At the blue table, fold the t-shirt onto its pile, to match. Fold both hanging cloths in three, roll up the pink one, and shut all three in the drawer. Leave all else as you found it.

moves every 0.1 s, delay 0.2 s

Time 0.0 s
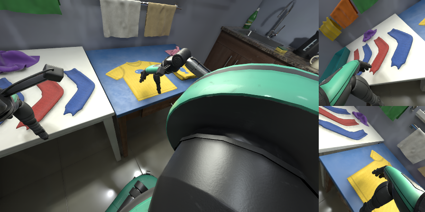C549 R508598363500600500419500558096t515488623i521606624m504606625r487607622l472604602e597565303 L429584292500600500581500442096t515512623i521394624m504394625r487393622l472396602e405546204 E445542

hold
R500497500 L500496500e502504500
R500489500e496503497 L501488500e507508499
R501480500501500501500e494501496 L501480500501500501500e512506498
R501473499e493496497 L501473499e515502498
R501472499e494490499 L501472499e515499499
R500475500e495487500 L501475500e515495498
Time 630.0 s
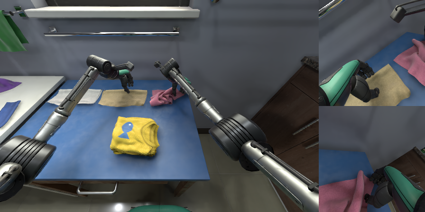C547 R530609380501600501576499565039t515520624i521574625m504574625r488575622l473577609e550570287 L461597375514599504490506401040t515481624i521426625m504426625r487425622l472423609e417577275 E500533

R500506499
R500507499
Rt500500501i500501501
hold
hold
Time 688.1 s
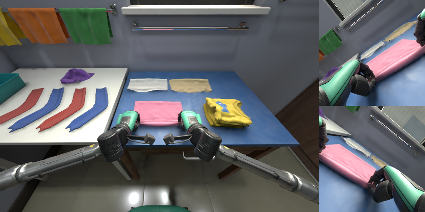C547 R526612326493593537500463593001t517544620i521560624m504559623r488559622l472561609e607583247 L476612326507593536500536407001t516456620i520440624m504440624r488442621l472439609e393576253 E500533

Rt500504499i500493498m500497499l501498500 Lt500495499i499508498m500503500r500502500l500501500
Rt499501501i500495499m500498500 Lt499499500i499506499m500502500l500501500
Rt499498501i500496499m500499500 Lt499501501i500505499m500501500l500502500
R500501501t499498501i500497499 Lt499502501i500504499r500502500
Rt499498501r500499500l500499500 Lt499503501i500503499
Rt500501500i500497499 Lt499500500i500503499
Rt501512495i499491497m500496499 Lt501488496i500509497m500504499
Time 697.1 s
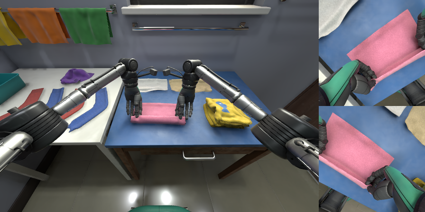C547 R526606331490556418502583556000t517543623i529553625m505555625r488549622l473551609e577565286 L476606334504556417498417444000t515455622i523443626m504444625r488450622l473448609e428560289 E500533

L500500499499500500500
hold
hold
L499500500
R500502500 L499501500
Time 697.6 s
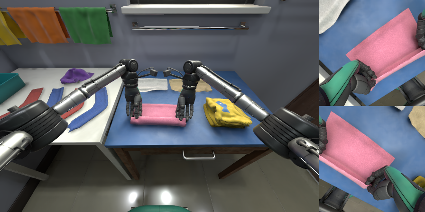C547 R527605330489553416503585553000t517543623i529553625m505555625r488549622l473551609e578564286 L476605332503553415497415447000t515455622i523443626m504444625r488450622l473448609e428560289 E500533

R500504500 L499504500
R500506500e502497500 L499506500e499496501
R501506500e502495501 L499506500e498495501
R501505501t503532482e502496501 L499504501e499496501
R501504501 L500505501
R501504502 L500504501
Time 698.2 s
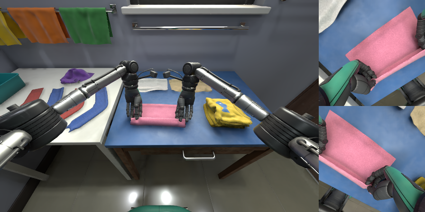C547 R526607330489553416503585553000t517543623i529553625m505555625r488549622l473551609e578563287 L476607332503552415497415447000t515455622i523443626m504444625r488450622l473448609e428559289 E500533

R501503503500499500500 L499503502
R501503504 L499502503
R500502506 L499502505
R500502507 L499502506500499501500
R501502508 L499502507
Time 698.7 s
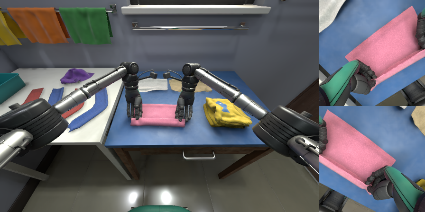C547 R527609331489552416502585553000t517543623i529553625m505555625r488549622l473551609e577563287 L476609333503552415497415447000t515455622i523443626m504444625r488450622l473448609e429559290 E500533

R501503508500499500500 L500502508501499500500r500501500
R501503509 L499502508
R501503507 L499502507500499500500
R501502504
hold
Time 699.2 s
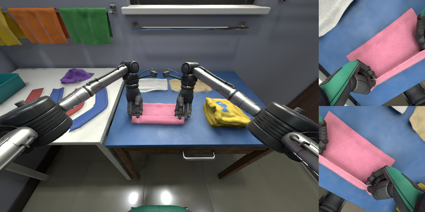C547 R526609334490553415501585553000t517543623i529553625m505554625r488549622l473551609e573561289 L476609336504553415498415447000t515456622i523443626m504444625r488450622l473448609e432558291 E500533

L499502501i496522490
hold
R501502501501500500500t503531482i491484493 L499502501501500500500t504471484r500499500
R501499502508500499500t501519490i492491496m499498497r499507501l498507502 L499499501508500500500t503483492i497512495m500503498r499493501l498494502
R501497502515500499500t499493500i492509500m499512500r499518502l497515502 L499497501515500500500t500509501i498494499m500489500r499483501l498486502
R501496501519500499500t498474502i495521501m499521500r499528501l499523501 L498496501519500499500t500527503i499481500m500485500r500474501l499478501
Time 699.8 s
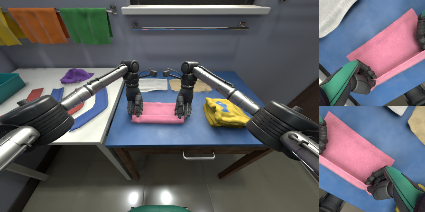C547 R527609336490554416501584554000t517543623i529553625m505554625r487549622l473551609e573561289 L476609338505554416499416446000t515456622i523443626m504444625r488450622l473448609e433557291 E500533

R501496501520500500500t499471502i498520500r501520500l501522499 L499497500519500499500t500530502i499481499m500479500r501482500l501480499
R500498501520500500500t499478501i498517500m500521501r501509498 L500498501520500499500t500522501m500480501r501491499
R500500501520500500500t500492500i498507500m500517501r501505498l502507499 L500500501520500499500t500508500m500483501r500493499l501493499e473500488
R500499501520500500500t500499500m500514500r500503499 L500500501520500499500t500501500m500487501r500495499
R500498501520500500500 L500499500520500499500r500497500
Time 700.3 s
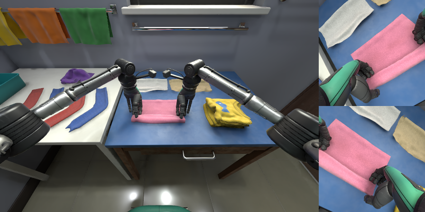C547 R527608338492578439502562579045t515515625i522576625m504574624r487575622l472579610e585563285 L476608339505579438498438421046t515485624i521423625m504425624r488425622l472422610e418559286 E500533

R500497500520501500500 L500497499520500499500
R500494498520501499500t500501500m500503501e520498487 L500494498519500499500i500501501m499497501r500501500
R500492496520500499500m500496501e520497487 L501492496519500499500i500501500m499502500
R500490494520500500500m500493501 L501491493520500499500i500501500m500506500
R500492489519500500500m500493500 L500492489520500499500m500507500
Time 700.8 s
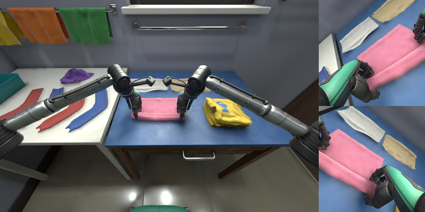C547 R527607338492594466503534594052t515515625i521578626m504586625r487578621l473580610e596564277 L475607340506594466498466406052t515484624i521421625m504414625r487421622l472420609e406559279 E500533

R500491486519500500500 L500492486519500499500
R499494483517500499500m500498500 L500495483517500499500
R499497483515500499500 L501497483515500500500
R500500487512500500500 L500499486512500500500
R501501491508500500500 L500501491508500500500
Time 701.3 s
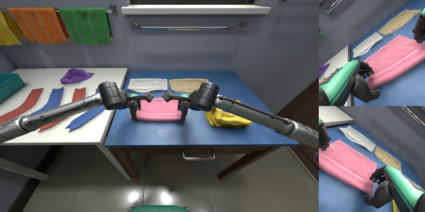C547 R527603333493600502503498600047t515516625i521578626m504578625r487578621l473580610e605564270 L475603335507600502498502400047t515484624i521422625m504422625r488422622l472420609e396560270 E500533

R500502494505500500500 L500503494505500499500
R499503496503500500500 L500503497503500500500
L500502498502500500500
R500501500
hold
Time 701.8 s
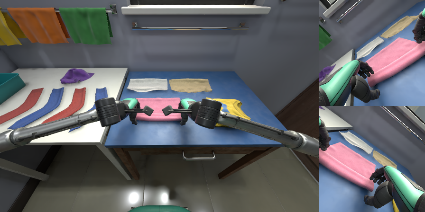C547 R527604330493599514503486599047t515516625i521578626m504578626r487578621l473580610e608565265 L475604332507599513498514401047t515484624i521422625m504422625r488422622l472420609e393562266 E500533

hold
hold
R500501500504499500500t500505500i500494500m500495500r500495500l500496500 L500501499503499500500t500495500i500505500m500505500r500505500l500504500
R500502501508498500500l500491500 L501502498507499500500
R500504500509498500500t500505500i500494500m500494500r500495500l500496500 L501504497508499500500t500495500i500505500m500505500r500505500l500504500
R499504500508499500500t500505500i500495500m500495500r500495500l500497500 L500504497508498500500t500496500i500505500m500505500r500505500l500504500e498503496
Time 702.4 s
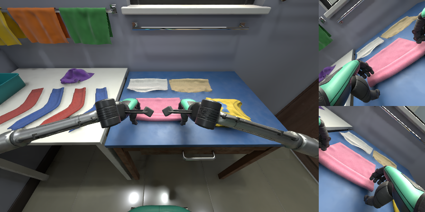C547 R527604330493599514503486599047t515516625i521578626m504578626r487578621l473580610e609566264 L476604332507599514498514401047t515484624i521422625m504422625r488422622l472420609e393562265 E500533

R500504500507499500500t500504499i500497499m500499499l500498500 L500504498507498500500t500496500l500504500
R500505500506499500500t501515497i500491498m500496499 L500505499506499500500t500496499m500501499l500504500
R500505500505500500500t500502500i500498500m500499500 L501505499505500500500t501486497i500507499m500504499
R499506499504500500500t501508498i500495499m500497499 L500506499505500500500t500498500i500501500m500501500
R499506499504500500500t499494501i500504501m500500501e501501498 L500506499504500500500t500492499i500504499m500503500
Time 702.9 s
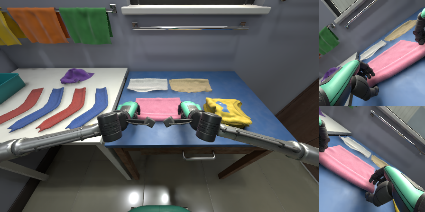C547 R527606331493596528500472596027t515527624i521567625m504570625r487570622l473572610e610567261 L476606331507596528500528404031t515476624i521431625m504430625r488430622l472428609e392564263 E500533

R500507499504500500500 L500507499504500500500t499506502i500497501m500499501
R501508500503500500500m500501501 L500508500t499505501
R501508500502500500500 L500508500502500500500
R500505500 L500505500i500499500
hold
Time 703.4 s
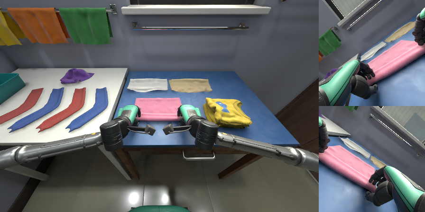C547 R526610331493594535500465594028t515526624i521568625m504569626r487570622l473572610e610569260 L476610331507594535500535406026t515473624i521432626m504432625r488430622l472429609e392566261 E500533

hold
hold
R500500501501500500500t500505500i500494500m500494500r500495500l500495500 L500501501501500500500t500495500i500506500m500506500r500505500l500505500
R500501502502500500500 L500502502502500500500
R500502503503500500500i500494500m500494500r500495500l500495500 L500502503503500500500t500495500i500506500m500506500r500505500l501506500
R500501503503500500500t500504500i500494499m500494499r500495500l500495500 L500502503503500500500t500496500i500506500m500506500r500505500l501506500
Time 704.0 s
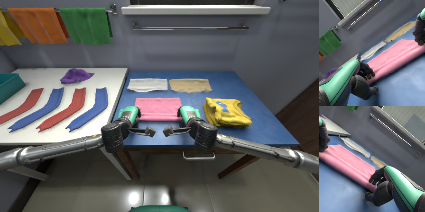C547 R526611331493593536500464593028t515525624i521569626m504569626r487570622l473572610e610570259 L476611331507593535500536407027t515474624i521432626m504432626r488431622l472429609e392567261 E500533

R500501503i500494500m500494500r500495500l500494500 L500502503503500500500t500497500i500506499m500506499r500505500l500506500
R500502503502500500500t500503500i500495500m500494500r500495500l500494500 L500502503t500497500i500506499m500506499r500505500l500506500
R500501503t500504500i500495500m500495500r500495500l500494500 L500502503501500500500t500497500i500506500m500506500r500505500l500506500
R500501503i500494500m500494500r500495500l500494500 L500501504t500497500m500505500r500505500l500506500
R500501503t500504500i500494500m500494499r500495500l500494500 Lt500496500i500505500m500506500r500505500l500506500
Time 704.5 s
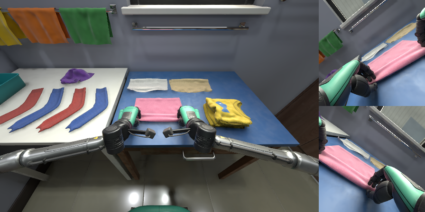C547 R526612333493591540500460592010t515532624i521558626m504558626r487560622l473561610e610570259 L476612333507591540500540408009t515466624i521442625m504442625r488440622l472440610e393568261 E500533

R500500503t500505500i500494499m500494499r500495500l500494499 L500501503t500496500i500506499m500506499r500506500l500506500
R500500503t500506500i500493498m500493499r500495500l500494499 L500501503t500495500i500507499m501506500r500506500l500506500
Rt500505499r500495500l500495500 Lt500498499r500506500
Rt501511497i499493498m500497498r500495500 Lt501483494i498510496m501506497
Rt502526490i498486495m501493496 Lt503468486i497518492m501509494r500503499
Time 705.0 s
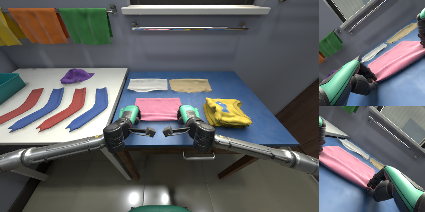C547 R526611334493591540500459591002t515534625i521552626m504552626r487552622l472552609e609571260 L476611335507591541500541409002t515465625i522447626m504448626r487448622l472449610e393568261 E500533

Rt504539481i497479490m501489494 Lt505458479i497523489m501512493
Rt505541479i498477489m501489494 Lt505460479
Rm502489494 L500501500
Rt506540479
hold
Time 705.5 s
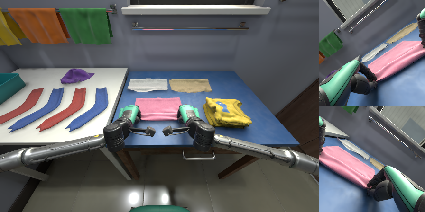C547 R526611335492591540500459591000t514536625i521551626m502550625r487547622l472549610e609571260 L476611335507591541500541409000t516463625i523447626m507450625r487453621l472452610e393568261 E500533

hold
hold
R501497502495500500500 L500498503495500500500
R501493504491500500500 L499495504490500500500
R501491506488500500500 L499493505488500500500
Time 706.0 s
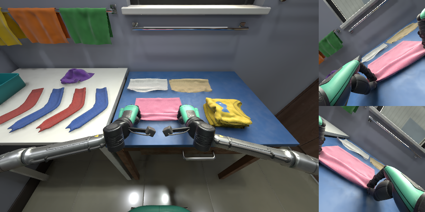C547 R526611334493591540500460592000t514537625i521551626m508550625r487547622l472549610e609571260 L476611335507591540500540408000t516463625i522447626m508450625r487453621l472452610e393568261 E500533

R501492505487500500500 L499493505488500500500
R501492504487500500500 L499492505487500500500e503488512
R500492504487500500500 L499492505487500500500
R500493505487500500500e495490513 L499493505487500500500
R501494505486500500500 L499494504486500500500
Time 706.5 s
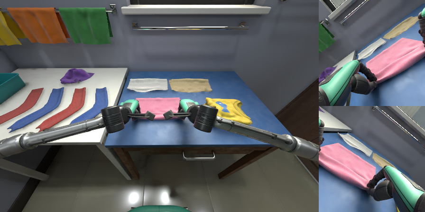C547 R527608336493598520500480598000t514537625i521551626m508550625r487547622l472549609e608567264 L476608336507598520500520402000t516463625i522448626m508450625r487453621l472452610e394564265 E500533

R501495505486499500500 L499495504486500501500t504460478
R500496504486499499500 L499494505486500501500
R500496505487500499500 L500496505486500500500
R500497504486500500500 L499497505486500500500
R501498505486500500500 L499499505486500500500
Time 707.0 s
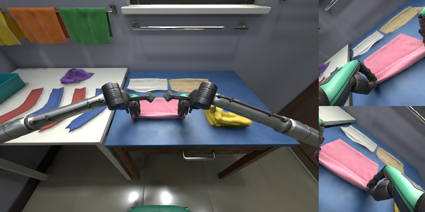C547 R527605337493600496500504600000t514537625i521551626m508549625r487547622l472549609e605563270 L475605338507600496500496400000t516463625i522448626m508451625r487453621l472452610e397560271 E500533

R501499505486500500500 L499499505486500500500
R500500505486500500500 L500499505486500500500i497523489
R500500505485500500500 L500499505485500500500
R500500505485500500500 L500500505485500501500
R500500505485500500500 L499500505485500501500i497523489
